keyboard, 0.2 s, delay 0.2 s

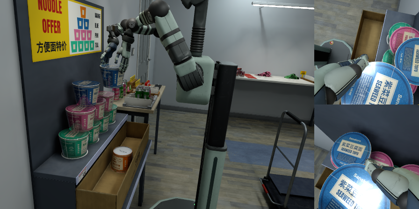R -232 149 1257, 50 53 -68, -71 71 3, 26, tips 50 79 70, 28 111 91, 5 123 93, -18 115 90. L -214 139 1220, -71 61 35, -44 -78 45, 26, tips 50 -79 70, 27 -115 87, 4 -118 96, -18 -109 93. Base. Camera 773, 2 29 96, 100 -7 0

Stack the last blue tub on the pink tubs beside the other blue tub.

R> x2 L> x1 B 5 -7 0.0
